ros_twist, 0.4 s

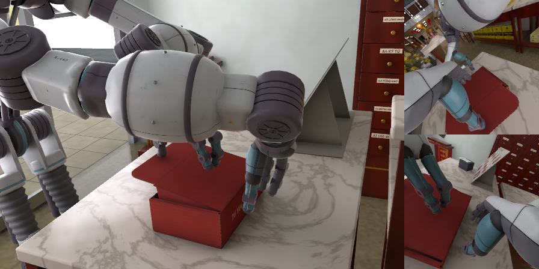R 824 -118 80, -22 -5 -97, 1 100 -6, 70, tips 21 13 153, 30 103 154, 6 103 154. L 652 -109 132, 5 -1 -100, -98 18 -5, 117, tips 22 7 152, 30 -130 153, 5 -130 155. Base. Camera 1080 -775 482, -46 81 -36, 88 48 -6

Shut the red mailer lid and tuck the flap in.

right_twist: {linear: {x: -0.053, y: 0.046, z: -0.047}, angular: {x: 0.08, y: 0.23, z: -0.18}}
right_gripper: {position: 0.070}
right_thumb: {thumb_x: 0.000, thumb_y: 0.000, thumb_z: 0.000}
right_index: {index_x: 0.000, index_y: 0.000, index_z: 0.000}
right_middle: {middle_x: 0.000, middle_y: 0.000, middle_z: 0.000}
left_twist: {linear: {x: -0.017, y: -0.001, z: -0.060}, angular: {x: 0.00, y: 0.10, z: 0.00}}
left_gripper: {position: 0.117}
left_thumb: {thumb_x: 0.000, thumb_y: 0.000, thumb_z: 0.000}
left_index: {index_x: 0.000, index_y: 0.000, index_z: 0.000}
left_middle: {middle_x: 0.000, middle_y: 0.000, middle_z: 0.000}
cmd_vel: {linear: {x: 0.000, y: 0.000}, angular: {z: 0.000}}
